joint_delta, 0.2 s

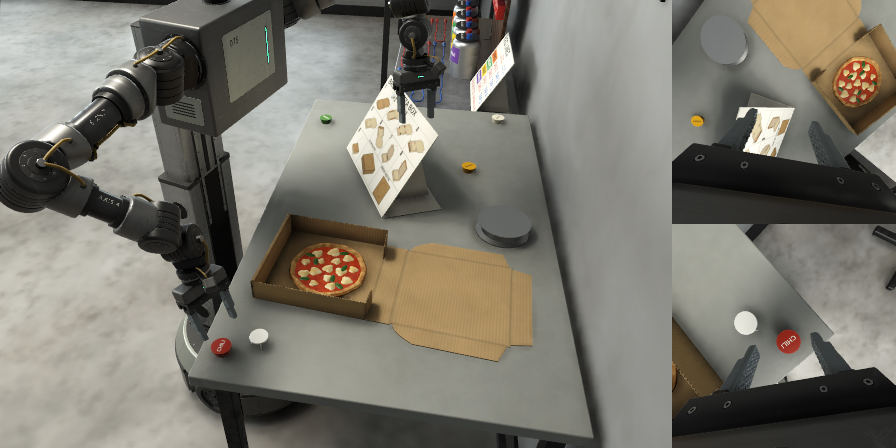R joints 75 88 -121 126 -32 -38 -57, 318 -497 95, 33 -8 -94, -24 -97 0, 72. L joints 113 28 -108 110 -67 10 -51, 530 154 343, 15 -15 -98, -69 -72 0, 72. Torso joints 845. Base. Camera 909 -1116 1022, -34 70 -62, 90 43 0

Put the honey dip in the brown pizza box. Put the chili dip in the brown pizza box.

R457466476460586495467500 L506561472465503497466500
